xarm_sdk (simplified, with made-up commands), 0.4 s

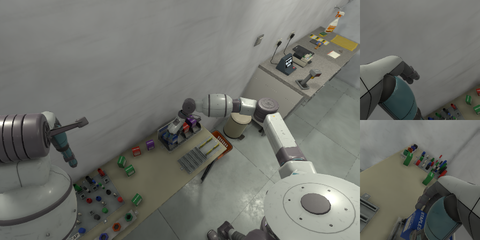R 738 -88 144, 0 3 -100, -3 100 3, 47, tips 21 24 153, 34 91 155, 9 91 154. L 680 421 687, 0 0 -100, -100 0 0, 119, tips 21 14 152, 30 -130 154, 6 -130 154. Base. Camera 280 344 1197, 41 -42 -81, -63 -77 8
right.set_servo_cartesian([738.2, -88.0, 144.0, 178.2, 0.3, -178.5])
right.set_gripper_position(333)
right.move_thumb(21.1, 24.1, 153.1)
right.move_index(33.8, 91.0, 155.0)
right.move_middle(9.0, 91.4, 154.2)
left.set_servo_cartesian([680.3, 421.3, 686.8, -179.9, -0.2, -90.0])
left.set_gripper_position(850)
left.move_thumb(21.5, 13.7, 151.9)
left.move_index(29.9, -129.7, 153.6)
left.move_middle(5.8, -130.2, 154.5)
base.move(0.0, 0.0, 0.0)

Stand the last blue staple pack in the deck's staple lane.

right.set_servo_cartesian([738.7, -87.6, 134.5, 178.5, 0.3, -178.4])
right.set_gripper_position(229)
right.move_thumb(22.5, 34.0, 152.0)
right.move_index(33.4, 85.8, 154.3)
right.move_middle(9.0, 87.5, 153.2)
left.set_servo_cartesian([681.0, 423.0, 685.7, -179.9, -0.2, -90.0])
base.move(0.2, 0.1, 0.0)
